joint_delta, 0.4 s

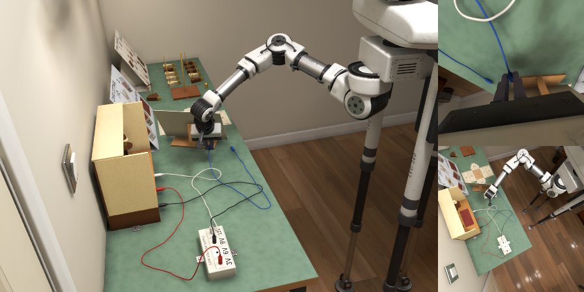R joints 56 109 -114 96 -91 83 -46, 745 -213 889, -6 -42 -91, 99 -12 -1, 11. Torso joints 651. Base. Camera 767 1101 1680, -4 -86 -52, -99 9 -7

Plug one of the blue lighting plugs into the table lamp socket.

R504502528490450434233490
